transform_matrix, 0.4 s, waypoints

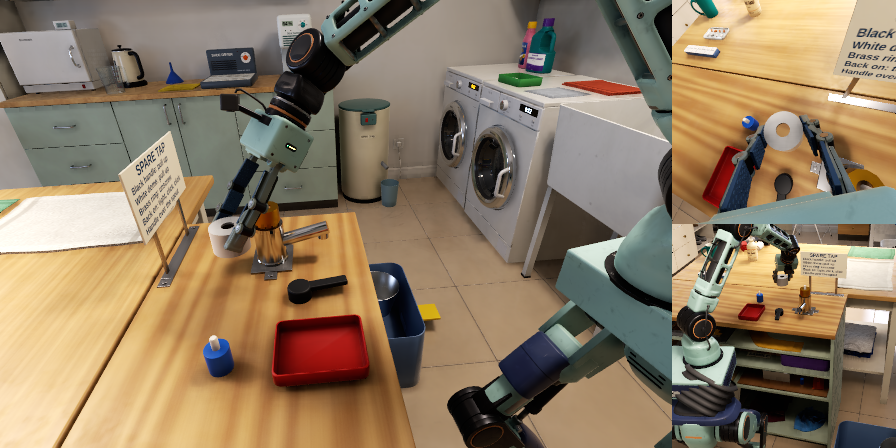R 606 -244 930, 59 21 -78, 33 -94 -1, 56. Base. Camera 563 258 1206, -21 -84 -50, -96 27 -4
matrix: 0.736 0.331 0.590 0.606 0.253 -0.944 0.214 -0.244 0.628 -0.008 -0.778 0.930; gripper: 0.056
base: 0.000 0.000 0.000

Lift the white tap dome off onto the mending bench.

matrix: 0.732 0.334 0.594 0.610 0.254 -0.943 0.217 -0.234 0.632 -0.008 -0.775 0.848; gripper: 0.047
